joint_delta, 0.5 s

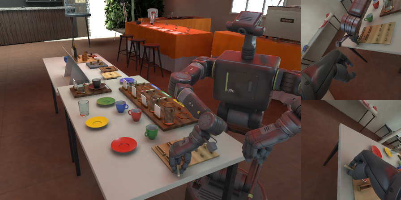R joints 99 0 -99 54 60 -96 111, 651 -55 18, 0 0 -100, 55 -84 0, 0, tips 15 39 124, 16 58 126, 6 44 71, -10 40 63, -21 39 57. L joints 108 38 -89 67 118 -71 -43, 619 183 154, 0 -1 -100, -36 93 -1, 8, tips 15 -30 125, 15 -63 126, 6 -44 74, -10 -40 66, -22 -39 60. Torso joints 187. Base. Camera 1307 240 622, -77 -50 -40, -55 83 1

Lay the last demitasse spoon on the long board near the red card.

R503502501505501497501500t501505499i501493498m500500495r500501496l500501497 Lt500500500i500500500m500500499r500500500l500500500 B500500500
